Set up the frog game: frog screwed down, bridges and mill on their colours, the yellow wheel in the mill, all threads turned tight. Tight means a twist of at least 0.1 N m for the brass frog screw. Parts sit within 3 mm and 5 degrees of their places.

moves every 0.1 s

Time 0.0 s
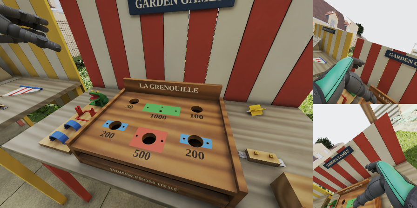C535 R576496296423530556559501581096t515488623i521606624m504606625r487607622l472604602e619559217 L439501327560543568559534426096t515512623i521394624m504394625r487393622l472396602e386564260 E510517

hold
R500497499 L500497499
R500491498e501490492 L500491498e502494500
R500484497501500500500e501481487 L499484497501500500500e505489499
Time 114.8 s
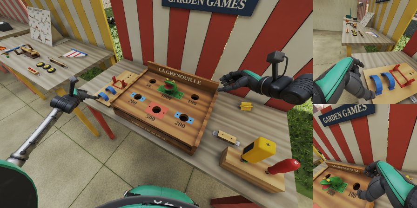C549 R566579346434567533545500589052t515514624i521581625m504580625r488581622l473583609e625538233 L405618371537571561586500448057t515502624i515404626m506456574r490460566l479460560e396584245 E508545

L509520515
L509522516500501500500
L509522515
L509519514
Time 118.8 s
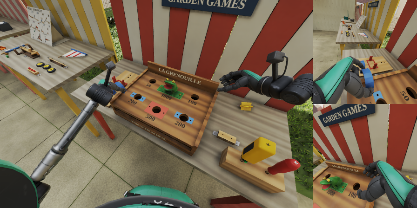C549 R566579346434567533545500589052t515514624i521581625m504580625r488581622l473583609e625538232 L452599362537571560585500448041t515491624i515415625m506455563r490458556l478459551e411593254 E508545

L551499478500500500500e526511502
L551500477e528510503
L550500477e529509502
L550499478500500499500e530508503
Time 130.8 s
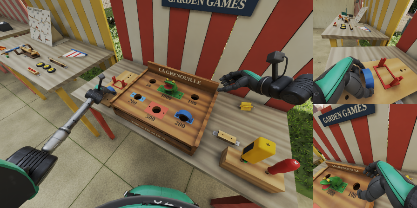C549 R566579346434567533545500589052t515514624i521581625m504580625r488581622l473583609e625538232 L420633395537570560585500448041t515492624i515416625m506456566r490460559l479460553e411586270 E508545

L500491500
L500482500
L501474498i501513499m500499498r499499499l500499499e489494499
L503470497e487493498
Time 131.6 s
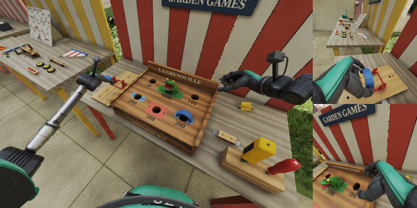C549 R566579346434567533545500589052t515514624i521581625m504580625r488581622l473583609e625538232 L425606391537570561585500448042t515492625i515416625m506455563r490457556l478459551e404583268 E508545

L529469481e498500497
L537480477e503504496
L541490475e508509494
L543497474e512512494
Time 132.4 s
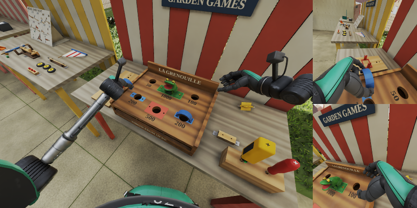C549 R566579346434567533545500589052t515514624i521581625m504580625r488581622l473583609e625537232 L459600370537570561585500448042t515492625i515416625m506455563r490457556l478459551e412590264 E508545

L531510481e514510495
L527513484e513508494
L521514487e511507494
L515511490e508504496
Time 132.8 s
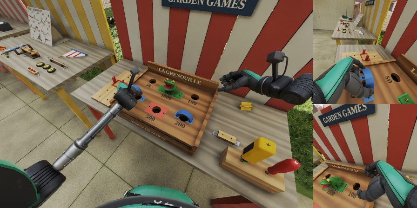C549 R566579346434567533545500589052t515514624i521581625m504580625r488581622l473583609e625538232 L469605364537570561585500448042t515492625i515416625m506455563r490457556l478459551e417593262 E508545

L509507494e504502498
hold
hold
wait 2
L500499500500499500500
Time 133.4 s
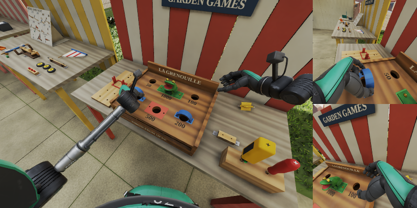C549 R566579346434567533545500589052t515514624i521581625m504580625r488581622l473583609e625538232 L471606363538570560585500448042t515492625i515416625m506455563r490457556l478459551e418594261 E508545

hold
hold
hold
L499500500
L499502500500501500500
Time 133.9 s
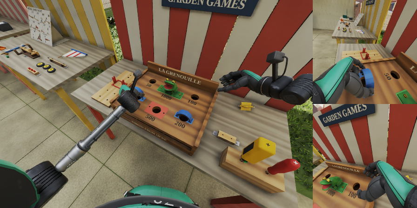C549 R566579346434567533545500589052t515514624i521581625m504580625r488581622l473583609e625538232 L471607363537570561586500448042t515492625i515416625m506455563r490457556l478459551e418594261 E508545

L499504500
L500504500
L500504500
L500503500
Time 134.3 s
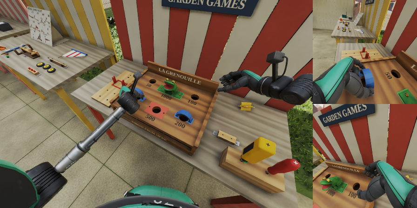C549 R566579346434567533545500589052t515514624i521581625m504580625r488581622l473583609e625538232 L471609363537570560585500448042t515492625i515416625m506455563r490457556l478459551e418594261 E508545

L500502500
L500502500
L500503500
L500503500
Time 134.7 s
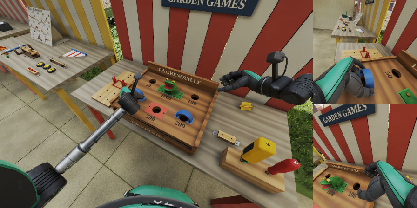C549 R566579346434567533545500589052t515514624i521581625m504580625r488581622l473583609e625538232 L471610363537570560585500448042t515492625i515416625m506455563r490457556l478459551e418594260 E508545

L500503500
L500504500
L500505499
L500504499
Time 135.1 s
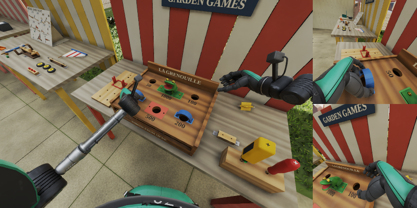C549 R566579346434567533545500589052t515514624i521581625m504580625r488581622l473583609e625538232 L471612363537570560585500448042t515492625i515416625m506455563r490457556l478459551e418595260 E508545

L500503500
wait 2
Lt500490500i500510500
Lt500497500i500503500
Lt500501500i500499500
Lt500501500i500499500
L500501500t500502500i500498500
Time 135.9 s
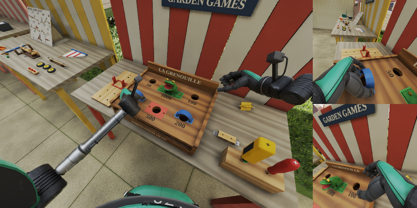C549 R566579346434567533545500589052t515514624i521581625m504580625r488581622l473583609e625538233 L471612363538570560585500448045t516494625i516414625m506455563r490457556l478459551e418595260 E508545

Lt500502500i500498500
Lt500505500i500494500m500500502r500501501l500501501
Lt499505500m500501506r500501502
Lt499502500r500502506l501502505
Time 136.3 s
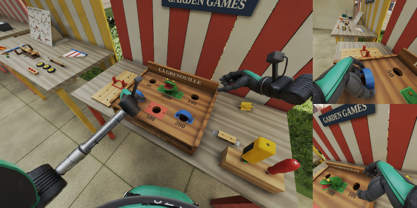C549 R566579346434567533545500589052t515514624i521581625m504580625r488581622l473583609e625538232 L471613363537570560585500448051t516498625i515409626m506456565r490458557l478459552e418595259 E508545

Lm500500506r500501504l501501504
L500498500t500503500i500496500m500500506r500503504l501502504
L498489497r500501505l500500504
L496479494t500503500m500500503
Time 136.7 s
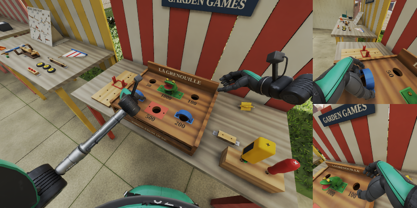C549 R566579346434567533545500589052t515514624i521581625m504580625r488581622l473583609e625538232 L470611363538570560585500448056t515501625i515405625m506456573r490460562l479461557e418595259 E508545

L495473492l500499503e491496502
L494470491m500500501r500500502e491495504
L495473492r500500501l501500501
L496479494
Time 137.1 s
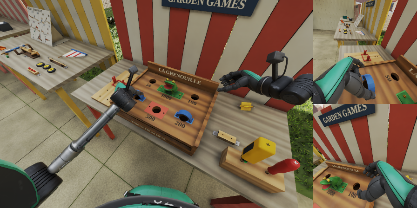C549 R566579346434567533545500589052t515514624i521581625m504580625r488581622l473583609e625538232 L468599359538570560585500448057t515502625i515404625m506456574r490460566l478461560e415593260 E508545

L498488497
hold
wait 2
Li500499500m500500501
Lt500503500i502497500m499499512
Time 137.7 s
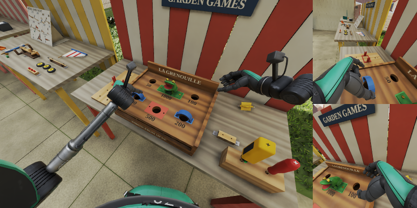C549 R566579346434567533545500589052t515514624i521581625m504580625r488581622l473583609e625538232 L468596359537570560585500448057t515502625i515404625m506456574r490460566l479461560e415593261 E508545

Lt500506499i505493499m499488532
Lt500508499i507492499m499459547
Lt500507499i506493499m501446539
Lt500505499m501450519
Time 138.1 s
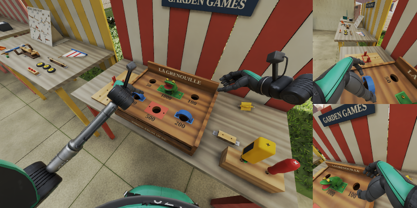C549 R566579346434567533545500589052t515514624i521581625m504580625r488581622l473583609e625538232 L468596359537570560585500448086t515510624i522395624m505423623r490460566l479461560e415593261 E508545

Lm501472503
Lm501487499
hold
L495499505
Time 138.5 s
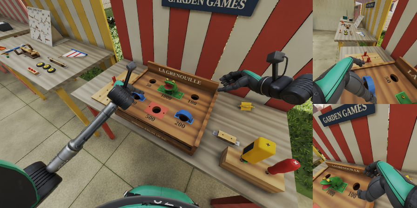C549 R566579346434567533545500589052t515514624i521581625m504580625r488581622l473583609e625538232 L468596359537570560585500448096t515512623i523394624m506394626r490460566l479461560e415593261 E508545

L487497514
L477495523501500499500
L468493531e487489510
L463492537e486487513
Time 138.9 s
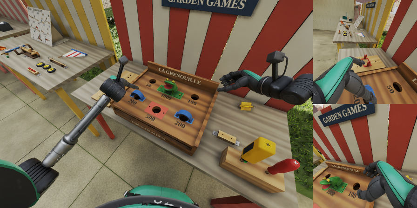C549 R566579346434567533545500589052t515514624i521581625m504580625r488581622l473583609e625538232 L459594368538570561585499448096t515512623i523394624m507393626r490460566l479461560e412590264 E508545

L461491538502499500500e489487514
L461494538502499499500e491488513
L462499538e494489513
L463509537501499499500e497491512
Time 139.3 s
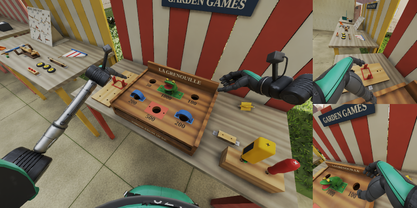C549 R566579346434567533545500589052t515514624i521581625m504580625r488581622l473583609e625538232 L442592385538568562585499448096t515512623i523394624m507393626r490460566l479461560e408585270 E508545

L466521535502499500500
L470531531
L475536526
L481535520
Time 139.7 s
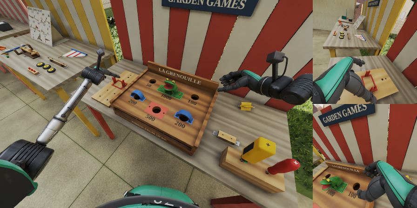C549 R566579346434567533545500589052t515514624i521581625m504580625r488581622l473583609e625538232 L429604398538567563586500449096t515512623i523394624m507393626r490460566l479461560e409583274 E508545

L487527514
L492517508
L497508503
hold
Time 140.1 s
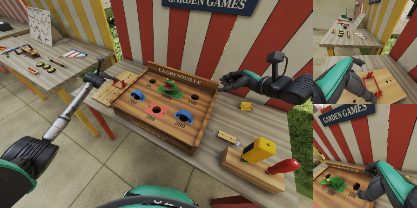C549 R566579346434567533545500589052t515514624i521581625m504580625r488581622l473583609e625538232 L424612403538567564586500449096t515512623i523394624m507393626r490460566l479461560e412583276 E508545

hold
hold
hold
L504510506
L507520513500501499500
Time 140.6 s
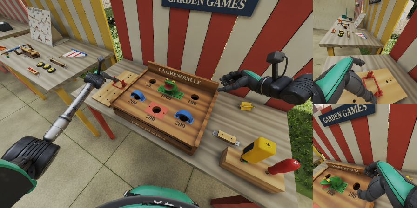C549 R566579346434567533545500589052t515514624i521581625m504580625r488581622l473583609e625538233 L425614404538567564586500449096t515512623i523394624m507393626r490460566l479461560e413583277 E508545

L509524517
L510524518500501500500
L510521516
L508516513
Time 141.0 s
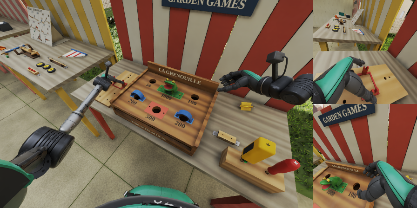C549 R566579346434567533545500589052t515514624i521581625m504580625r488581622l473583609e625538232 L429624411540567563585499447096t515512623i523394624m507393626r490460566l479461560e422581284 E508545

L505509507
hold
hold
L499499500t500497501i500503501m500503500
